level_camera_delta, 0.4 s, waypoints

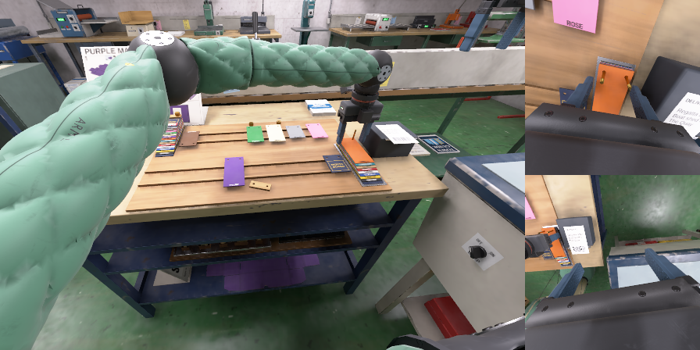R 561 92 607, 0 100 0, 97 0 24, 110. L 286 351 586, 0 100 0, 100 0 10, 66. Camera 400, 0 65 76, 100 1 0

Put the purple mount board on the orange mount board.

R500500500 L467460493500500500500
